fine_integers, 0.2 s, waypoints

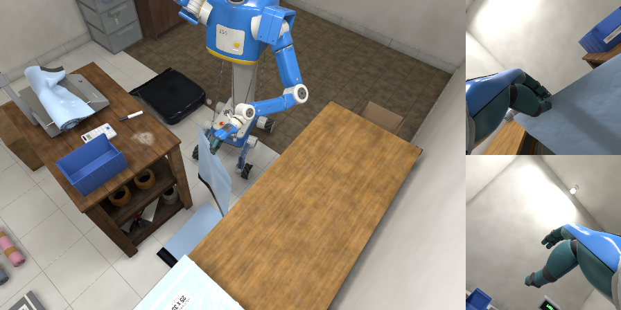R 582 -149 1491, 68 -19 -71, 68 -18 71, 78, tips 15 0 124, 21 93 126, 4 93 126. L 682 181 883, 55 -14 -82, -79 20 -57, 2, tips 15 -41 123, 21 -55 125, 4 -61 124. Base. Camera 1345 554 1967, -52 -22 -83, -41 91 1
58189,-14948,149089,19386,14928,6122,7820,1486,1,12441,2127,9322,12551,377,9321,12551,68187,18071,88327,-16488,21260,-6713,235,1534,-4061,12308,2124,-5482,12491,433,-6111,12443,0,0,0

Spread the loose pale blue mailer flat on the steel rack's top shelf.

58125,-14916,151355,19420,14954,6094,7815,1500,68,12439,2134,9372,12539,386,9406,12566,68159,18046,90464,-16484,21261,-6708,0,1563,-4218,12263,2112,-5330,12442,431,-6100,12443,-53,71,1
